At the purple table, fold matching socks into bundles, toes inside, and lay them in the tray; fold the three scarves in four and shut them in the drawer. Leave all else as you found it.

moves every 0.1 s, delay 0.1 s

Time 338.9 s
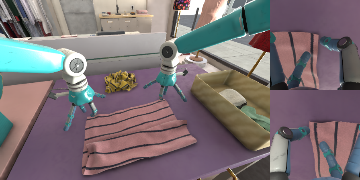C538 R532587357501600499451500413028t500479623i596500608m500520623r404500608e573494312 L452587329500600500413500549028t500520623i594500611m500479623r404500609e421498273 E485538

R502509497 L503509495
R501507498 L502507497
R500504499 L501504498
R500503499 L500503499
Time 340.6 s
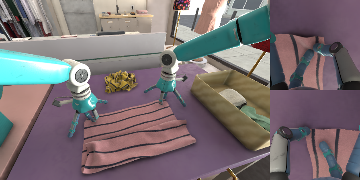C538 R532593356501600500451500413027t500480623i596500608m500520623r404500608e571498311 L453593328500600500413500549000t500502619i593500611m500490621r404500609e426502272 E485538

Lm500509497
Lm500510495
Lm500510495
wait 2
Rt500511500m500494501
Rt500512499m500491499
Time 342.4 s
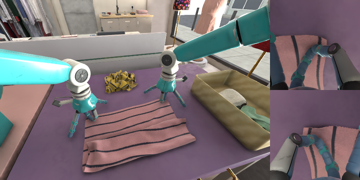C538 R532593356500600499451500413000t500498620i596500608m500507621r404500608e571498311 L454593328500600500413500549000t500502620i593500611m500493621r404500609e426502271 E485538

R500491500 L500490499
R500491500 L500491499
R500493499 L500494499
hold
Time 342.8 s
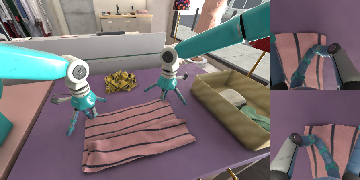C538 R533590356500600500451500413000t500498620i596500608m500507621r404500608e573496311 L453590328500600501413500549000t500502620i594500611m500493621r404500609e423499273 E485538

hold
hold
Rt500484503m500511502 L501499499t500516503i503500497m500489502
R499499498t500485502m500515502 L502499499t500520503m500485502
Rt500484503 L503499499m500486502
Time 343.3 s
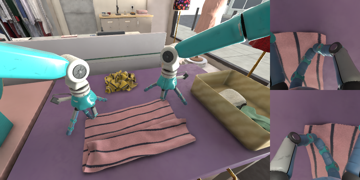C538 R533590356500600499451500413005t500491621i596500608m500510621r404500608e573496312 L454590328500600500413500549005t500509621i594500611m500490622r404500609e423499273 E485538

R499499497t500491501 L503498499i502500498
L503498499
R500498498 L503499499
R500498498 L502499499i502500498
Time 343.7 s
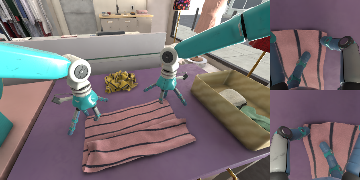C538 R532590355500600499451500413029t500479623i596500608m500522623r404500608e573496312 L455590328500600500413500549029t500522623i593500611m500479623r404500609e424499273 E485538

R499499498 L502499499
R499499497e498497502 L502498499i502500498
L502498499i502500498
R500498499 L501498499i502500498
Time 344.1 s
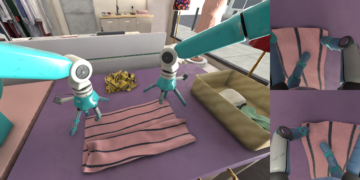C538 R532590355501600499452500412030t500479623i596500608m500522623r404500608e573495312 L456590328500600500413500549030t500522623i592500612m500479623r404500609e424499273 E485538

L501499499i502500498
hold
hold
R500503499 L500503499
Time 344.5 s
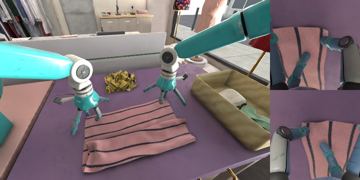C538 R532590355500600499451500413030t500479623i596500608m500522623r404500608e573495312 L456590328500600500413500549030t500522623i590500614m500479623r404500609e425499273 E485538

R500506499 L500506499
R500505499 L500505499
R500503499 L501503499
R500502499 L500502499
